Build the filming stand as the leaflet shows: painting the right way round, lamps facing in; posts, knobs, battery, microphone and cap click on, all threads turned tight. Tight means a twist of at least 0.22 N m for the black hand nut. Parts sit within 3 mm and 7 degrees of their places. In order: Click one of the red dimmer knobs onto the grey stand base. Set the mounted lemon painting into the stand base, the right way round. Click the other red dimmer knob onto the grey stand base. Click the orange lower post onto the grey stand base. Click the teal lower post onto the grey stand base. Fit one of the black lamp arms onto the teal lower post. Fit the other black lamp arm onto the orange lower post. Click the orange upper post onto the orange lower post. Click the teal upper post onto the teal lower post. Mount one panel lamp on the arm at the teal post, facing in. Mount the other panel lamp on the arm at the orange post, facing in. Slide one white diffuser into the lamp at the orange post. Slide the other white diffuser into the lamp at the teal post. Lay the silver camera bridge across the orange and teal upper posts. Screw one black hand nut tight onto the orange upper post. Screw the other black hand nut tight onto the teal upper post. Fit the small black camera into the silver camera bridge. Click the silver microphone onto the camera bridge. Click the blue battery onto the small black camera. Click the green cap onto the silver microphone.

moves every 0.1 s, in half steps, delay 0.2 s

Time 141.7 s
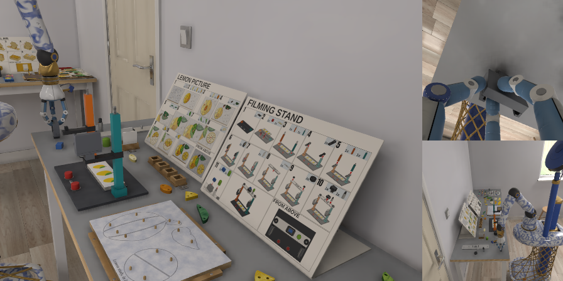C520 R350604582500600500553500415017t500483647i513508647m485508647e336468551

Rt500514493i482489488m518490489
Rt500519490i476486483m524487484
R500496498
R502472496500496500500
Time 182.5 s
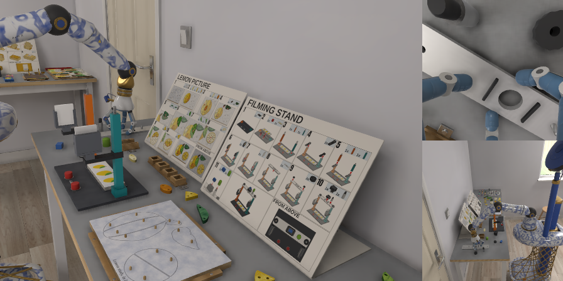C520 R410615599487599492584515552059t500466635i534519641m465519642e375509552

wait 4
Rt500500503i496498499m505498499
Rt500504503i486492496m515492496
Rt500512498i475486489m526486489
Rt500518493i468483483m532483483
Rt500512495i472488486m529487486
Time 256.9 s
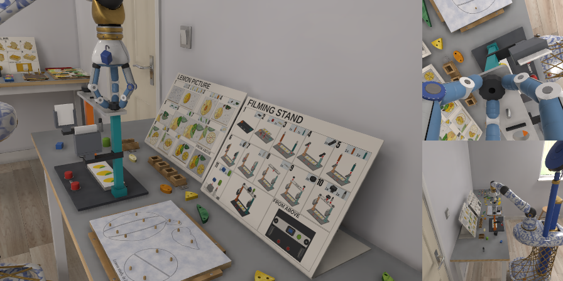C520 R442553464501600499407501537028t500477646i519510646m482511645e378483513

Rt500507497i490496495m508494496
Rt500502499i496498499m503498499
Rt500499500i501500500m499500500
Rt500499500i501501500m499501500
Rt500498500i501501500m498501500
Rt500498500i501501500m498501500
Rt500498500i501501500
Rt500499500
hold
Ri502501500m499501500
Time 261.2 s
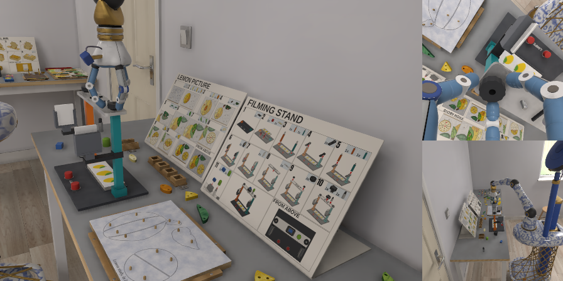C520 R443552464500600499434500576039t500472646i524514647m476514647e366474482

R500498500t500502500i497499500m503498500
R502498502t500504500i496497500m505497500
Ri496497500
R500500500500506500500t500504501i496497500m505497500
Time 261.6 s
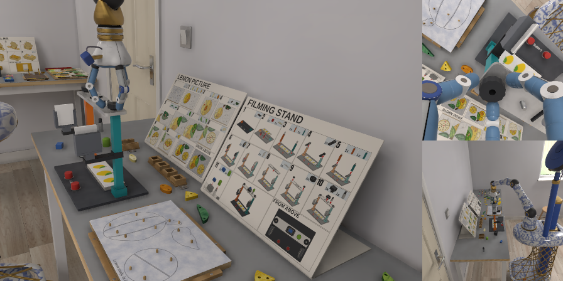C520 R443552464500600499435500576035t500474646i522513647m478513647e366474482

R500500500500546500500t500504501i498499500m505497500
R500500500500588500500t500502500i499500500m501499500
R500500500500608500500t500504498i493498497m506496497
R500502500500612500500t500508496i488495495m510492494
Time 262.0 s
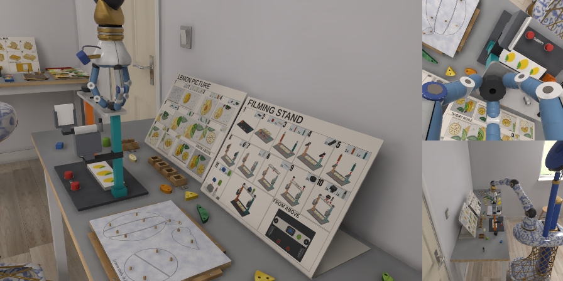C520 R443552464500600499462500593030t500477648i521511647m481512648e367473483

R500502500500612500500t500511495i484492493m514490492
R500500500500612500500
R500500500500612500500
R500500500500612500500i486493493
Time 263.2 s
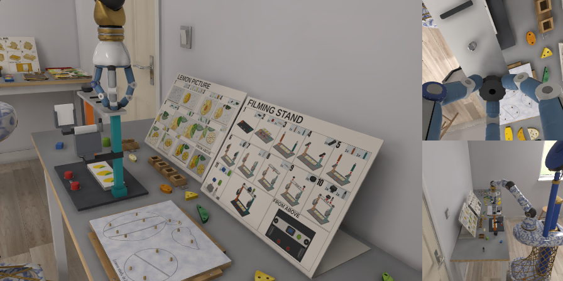C520 R443553464499600499586500450027t500478646i519510646m482511647e372475497

R500500500500614498500
R500500502500614498500
R500498502500612498500i486494494
R500498500500612500500
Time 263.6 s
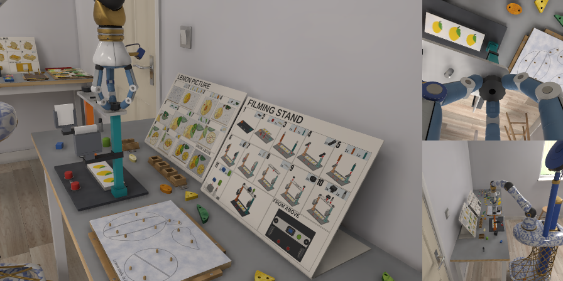C520 R443553464500600500521500402027t500478646i519510646m481511647e373476501

R500500500500612500500
R500500502500614498500
R500498502500614498500
R500498500500612498500
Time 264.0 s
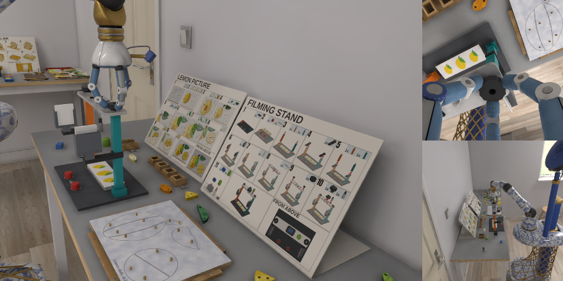C520 R443553464500600500442500419028t500478646i519511646m481511647e375479505

R500498500500612500500
R500498500500614500500
R500500500500614498500
R500498502498604498500e513520525
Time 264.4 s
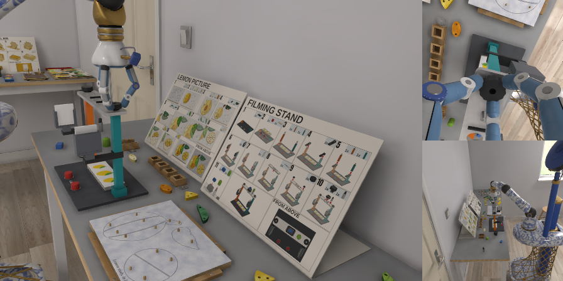C520 R443553464500600500401500488028t500478646i519511647m482511647e377481509

R500498500500566500500m513490493
R502498500500526500500
R500498500
hold
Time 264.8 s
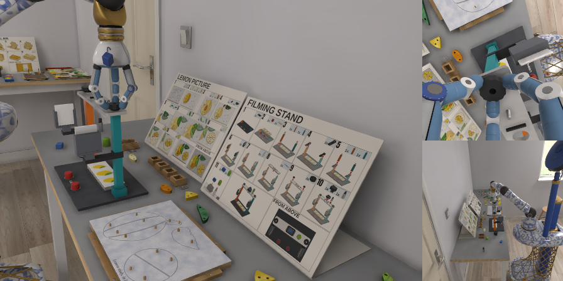C520 R443553464500600500408500538028t500478646i519511647m481511646e379484512

Rt500508496i489495495m510493495
Rt500503499i496498499m503497499
Rt500499500i501500500m499500500
Rt500499500i501501500m499501500
Rt500498500i501501500m499501500
R500500500t500498500i502501500m498501500
Rt500496500i503502500m497502500
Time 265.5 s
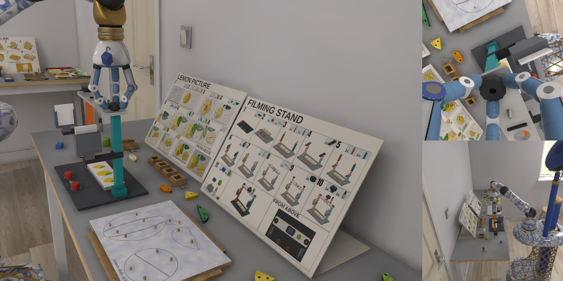C520 R443553464500600500407500538033t500475647i522512647m480512647e379484512

Rt500497500
Rm497501500
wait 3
R500498500500492500500
R500498500500452500500
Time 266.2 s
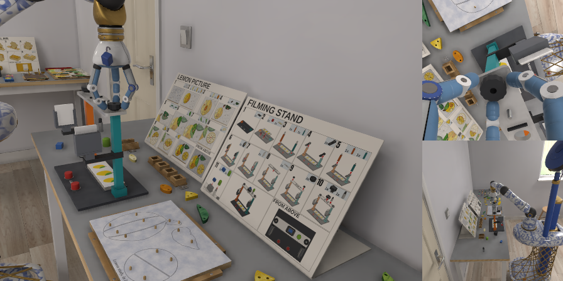C520 R443553464500600500407500538039t500472647i524514647m476514647e379484512

R500498500500406502500
R500498498500384502500
R500498500500380500500
R500498500500380500500
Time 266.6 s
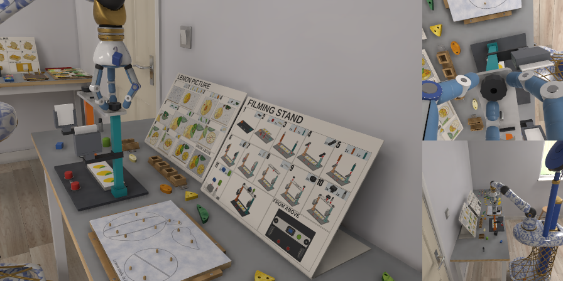C520 R443553464500600500400500493040t500472647i524514647m476514647e377482509

R500498500500380502500
R500500498500382502500
R500500500500380500500
R498498500500380500500
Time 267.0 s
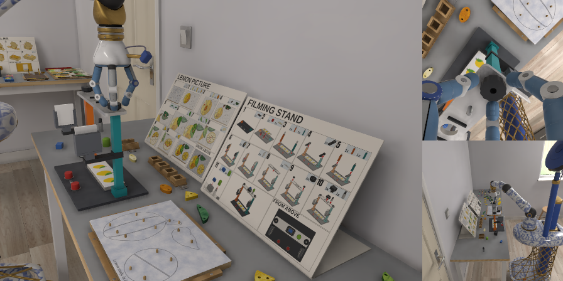C520 R443553464500600500442499418040t500472647i524514647m476514647e375478505

R500498500500380500500
R500500500500380502500
R500500500500380502500
R500500500500380502500
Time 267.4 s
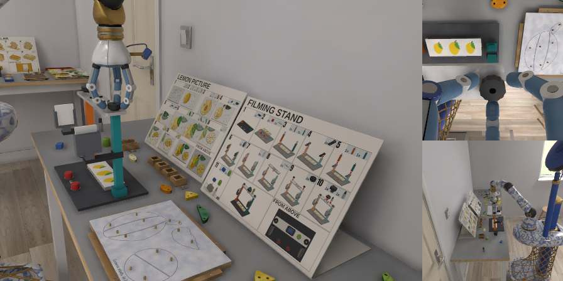C520 R443553464500600500527500404040t500472647i524514647m476514647e372476500

R500500500500380500500
R500498500500380500500
R498498498500382502500
R498500500500382502500
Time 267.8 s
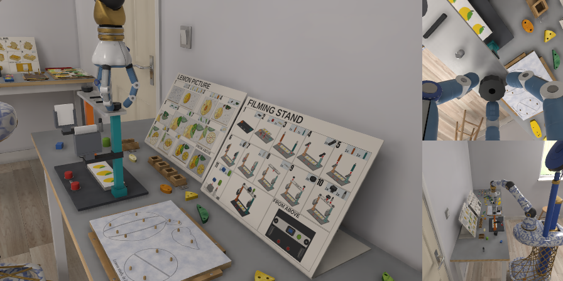C520 R443552464500600499592499460040t500472647i524514647m476514647e370474495

R500500500502380500500e494498485
R500500500502380500500
R500500500500378500500
R500498500500380500500
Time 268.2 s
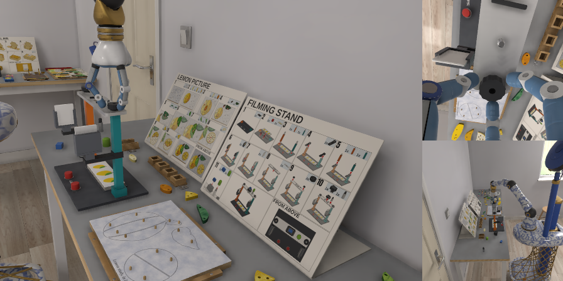C520 R443552464500600500589500545040t500472647i524514647m476514647e369474491

R500498500500380500500
R500500500500380500500
R500500500500380500500
R500500500500380500500
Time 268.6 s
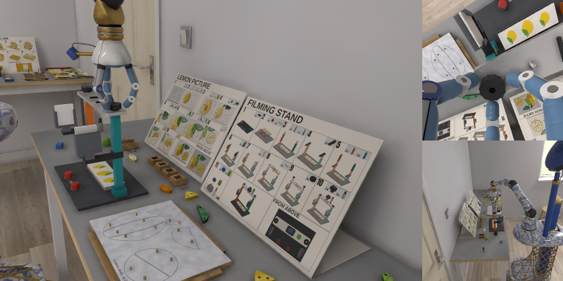C520 R443552464500600500522500598040t500472647i524514647m476514647e368474486

R500500500500388500500
R498500500500428498500
R498500500500474498500
R500498500500496500500
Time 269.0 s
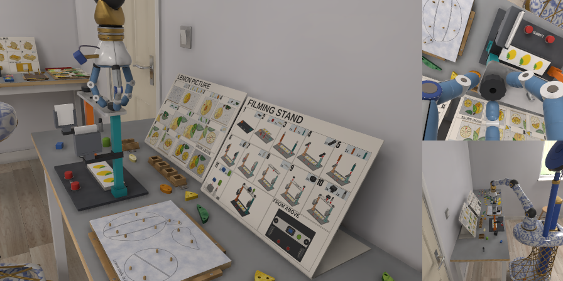C520 R443552464500600500443500582040t500472647i524514647m476514647e366474482

hold
hold
R498502502t500503500i496498500m503498500
Rt500505500i494497500m505497500
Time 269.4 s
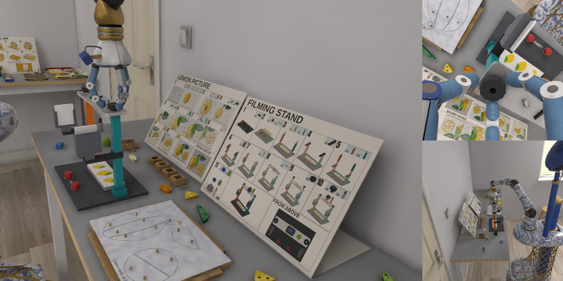C520 R443552464500600500439500579040t500472647i524514647m476514647e366474482

Rt500505500
R502500500500508500500t500505500i494497499m505497499
R500500500500546500500t500500499i498499500m505497500
R500502500500586500500t500503499i494497498m505497498
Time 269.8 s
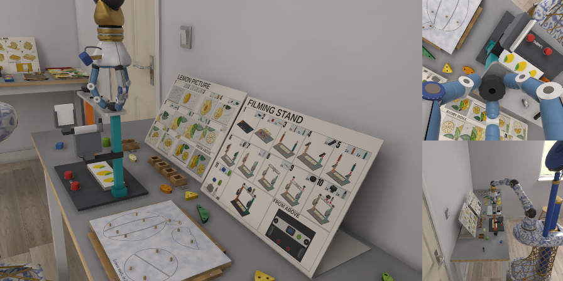C520 R443552464500600500440500580031t500476647i520512647m480512647e366474483

R500502500500608500500t500508497i489494495m509494496
R500502500500612500500t500512496i484492492m513492493
R500502500500612500500t500512495i484492492m513491493
R500502500500612500500
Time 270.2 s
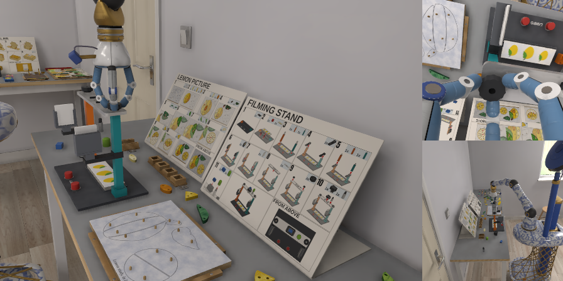C520 R443553464500600500497500600028t500477647i519511647m481511647e367473486

R500502500500612500500
R500500500500612500500
R500500500500612500500
R500500500500612500500
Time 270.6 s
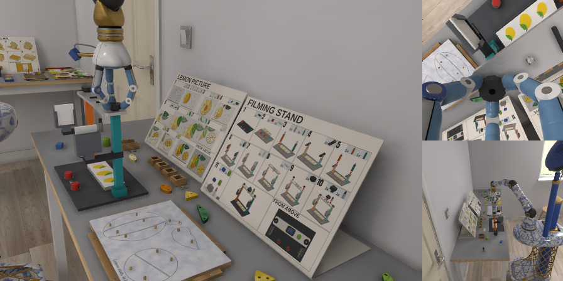C520 R443553464500600500572500570028t500478646i519511647m481511647e369473490

R500500500500612500500
R500500500500614500500
R500500500500614500500
R500500502500610500500
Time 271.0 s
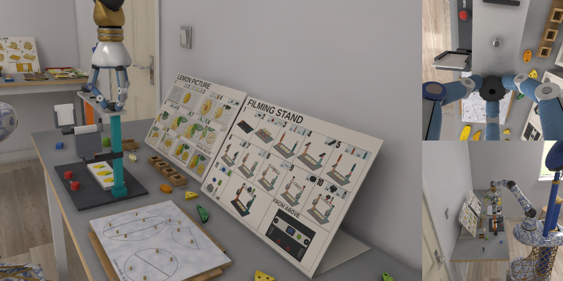C520 R443553464500600500600500495028t500478646i519511647m481511647e370474495

R500500502500612500500
R500500500500614498500
R500500500500612498500
R500500500500612498500
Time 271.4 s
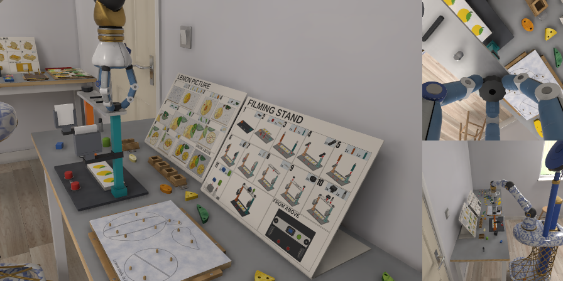C520 R443553464500600500564500423028t500478646i519511647m481511647e372476499

R500500500500612500500
R500500502500610500500
R500500502500612498500
R500500500500612498500e511514527
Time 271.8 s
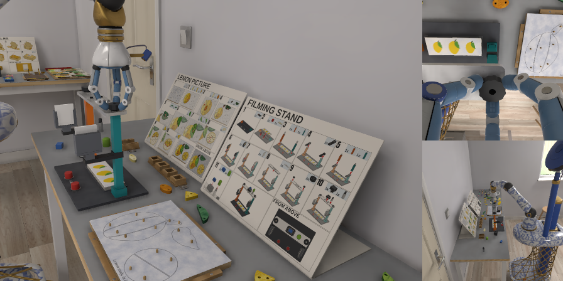C520 R443553464499600500487500401028t500478646i519511647m481511647e374478503

R500500500500612498500
R502500502500612500500
R500498502500612500500
R500500500500612498500
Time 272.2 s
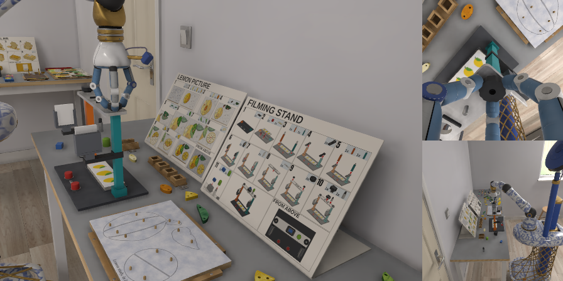C520 R443554464500600500418500442028t500478646i519511647m481511647e376481508

R500500500500612498500
R500500500500604498500
R502500502500568500500
hold
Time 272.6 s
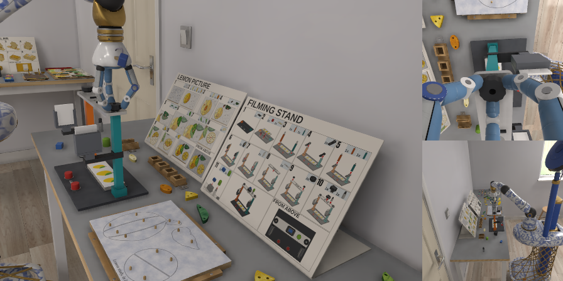C520 R443554464500600500402500521028t500478646i519511647m481511647e378483512

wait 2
Rt500505498i492496497m507495497
Rt500501500i499500500m501500500
Rt500499500i501500500m499500500
Rt500498500i501501500m498501500
R500500500500500500500t500498500i501501500m498501500
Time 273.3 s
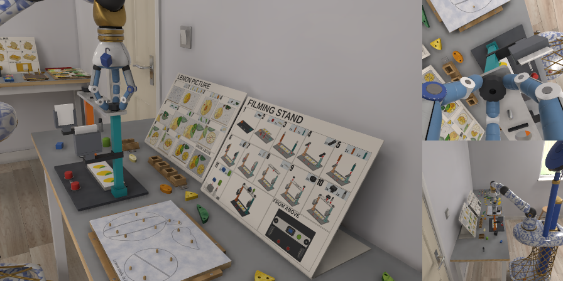C520 R443554464500600500408500539031t500477647i521512647m481512647e379484512

Rt500497500i502501500m497501500
Ri503501499m497502500
Ri503501499
Rm498501500
Rt500499500i501501500
hold
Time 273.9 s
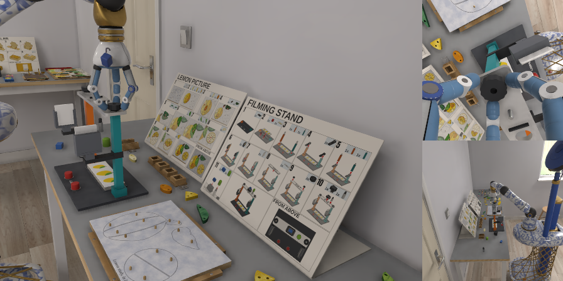C520 R443554464500600500408500539038t500473647i524513647m477514647e379484512

hold
R500498500500474500500
R500496500500428500500
R498496500500394500500
R498498500500384500500
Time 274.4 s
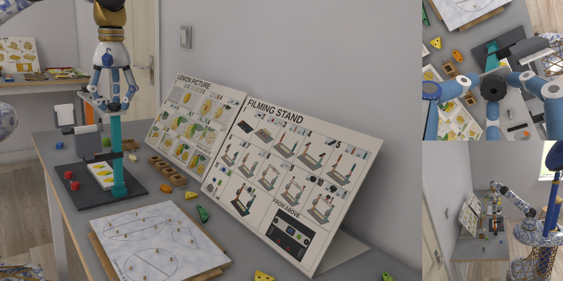C520 R443553464500600500403500526040t500473647i524514647m476514647e378483511

R500500500500382500500
R500498500500380500500
R500498498500380500500e492490485
R500498500500382500500
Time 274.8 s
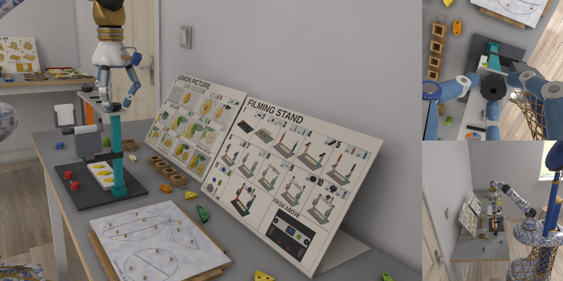C520 R443553464500600500417500445040t500473647i524514647m476514647e375479506

R500500500500380502500
R500500500500380500500
R500500500500382500500
R500500500500382500500
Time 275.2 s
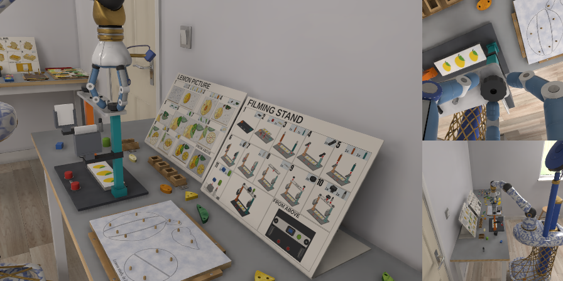C520 R443553464500600500490500401040t500473647i524514647m476514647e373477502

R500498500500382500500
R498498498500382500500
R498500500500382500500
R500500500500382500500
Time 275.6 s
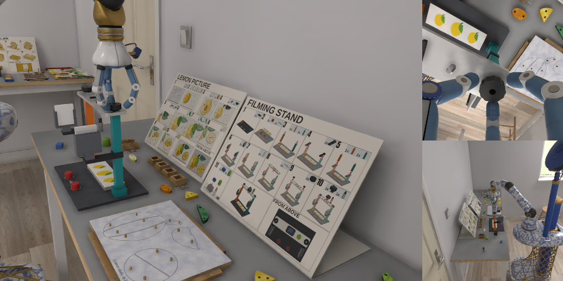C520 R443553464500600500569500428040t500473647i524514647m476514647e371475498

R500500500500382500500
R500500500500382500500
R500500500500382500500
R500498500500380500500
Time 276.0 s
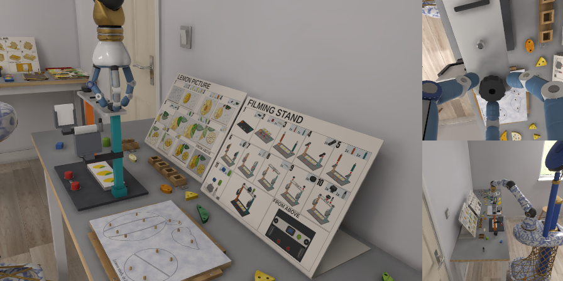C520 R443553464500600500600500507040t500473647i524514647m476514647e370474493

R500498500500380500500
R500500498500382500500
R500500500500384498500
R500500500500382498500
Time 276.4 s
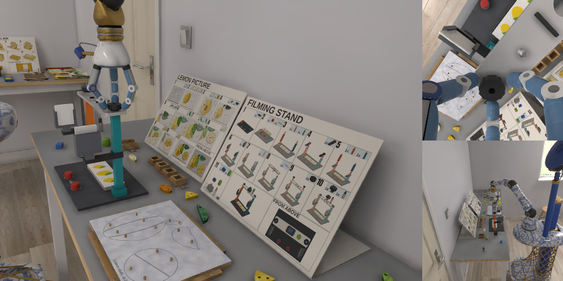C520 R443553464500600500558500581040t500473647i524514647m476514647e368474488

R500498500500380500500
R500500500500382500500
R500500500500408500500
R498500500500454498500
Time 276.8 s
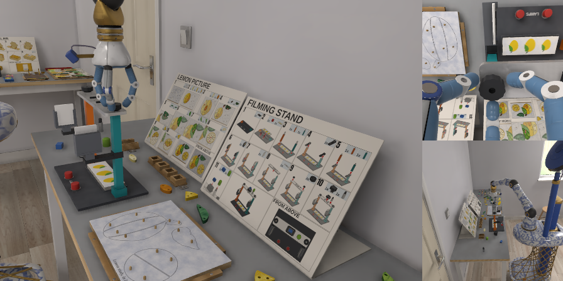C520 R443552464500600500475500597040t500473647i524514647m476514647e367474483

hold
hold
hold
Rt500505500i496497500m505497500
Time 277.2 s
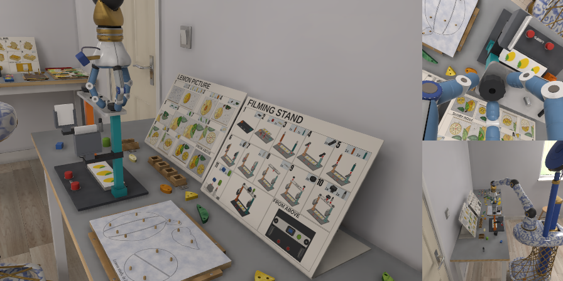C520 R443553464501600500446500584040t500473647i524514647m476514647e366473482

R502500500
Rt500505500i495497500m505497500
Ri495497500m505497500
Rt500502499i497499499m503498498
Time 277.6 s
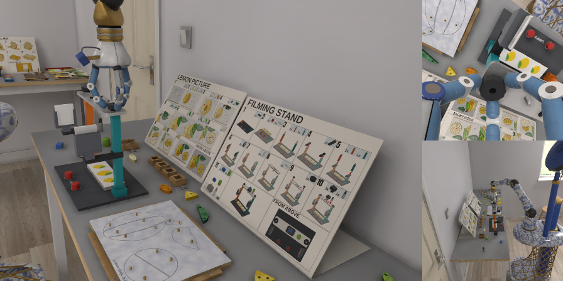C520 R443553464500600500447500585031t500477647i521512647m480512647e366474482

Rt500506498i492496497m508495496
Rt500510496i487493494m513492493
Rt500512495i486492493m514491493
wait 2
R500500500500526502500t500510496
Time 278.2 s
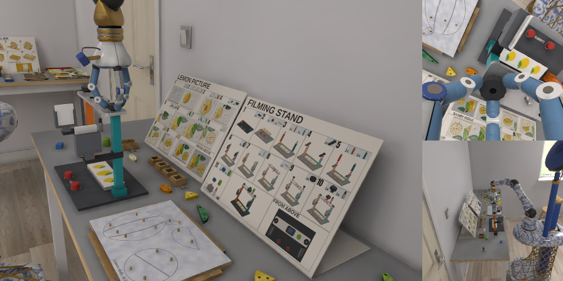C520 R443553464500600500447500585028t500478646i520511647m481511647e366474482

R500500500500572502500
R500500500500606500500
R498500500500618500500
R500502500500618500500
